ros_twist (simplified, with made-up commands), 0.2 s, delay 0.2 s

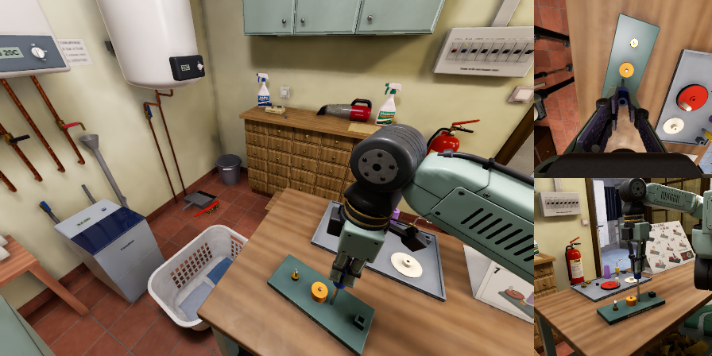R 495 21 991, -1 1 -100, 99 11 -1, 14. Base. Camera 233 43 1355, 72 40 -57, 49 -87 0

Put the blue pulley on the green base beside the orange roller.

twist: {linear: {x: -0.003, y: 0.004, z: -0.046}, angular: {x: 0.00, y: 0.00, z: 0.00}}
gripper: {position: 0.010}
cmd_vel: {linear: {x: 0.000, y: 0.000}, angular: {z: 0.00}}
